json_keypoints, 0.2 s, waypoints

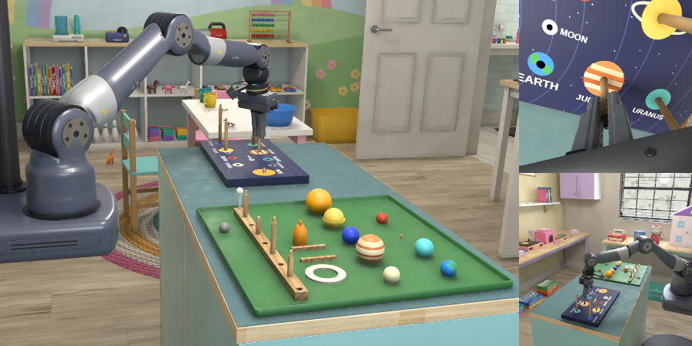R 606 407 83, 12 9 -99, -60 80 0, 9. Base. Camera 104 -1400 523, 26 92 -29, 97 -26 3
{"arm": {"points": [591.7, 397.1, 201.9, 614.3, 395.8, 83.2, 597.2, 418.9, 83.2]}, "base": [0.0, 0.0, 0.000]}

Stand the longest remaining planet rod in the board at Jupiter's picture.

{"arm": {"points": [591.7, 397.1, 201.6, 618.6, 390.1, 83.0, 593.1, 424.4, 82.8]}, "base": [0.0, -0.4, 0.000]}
